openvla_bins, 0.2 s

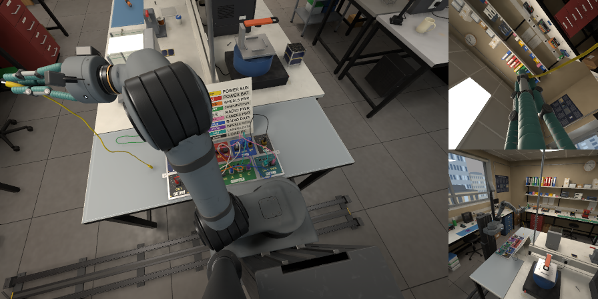R -469 -152 403, -100 4 -1, 1 47 88, 15. Base. Camera 1709, 0 -46 -89

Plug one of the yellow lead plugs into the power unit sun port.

132 152 138 128 127 126 19 128 128 128
